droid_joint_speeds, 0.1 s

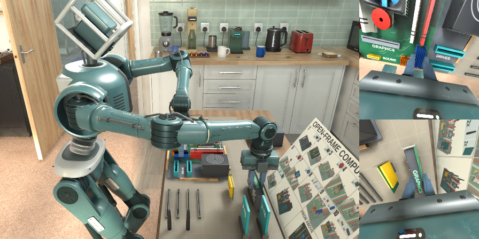R joints 92 30 -100 51 -83 84 -70, 615 -284 75, 0 0 -100, 100 0 0, 21. L joints 101 3 -107 98 -81 72 93, 363 -62 64, 0 0 -100, 0 -100 0, 21. Torso joints 393. Base. Camera 376 -1080 683, -2 91 -42, 100 2 0

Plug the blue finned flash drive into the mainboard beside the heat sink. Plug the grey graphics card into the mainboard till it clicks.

[0.00, 0.00, 0.00, 0.00, 0.00, 0.00, 0.00, 1.00, -0.02, -0.01, -0.02, -0.01, -0.02, -0.02, 0.00, 1.00, 0.000, 0.000, 0.000, 0.00]
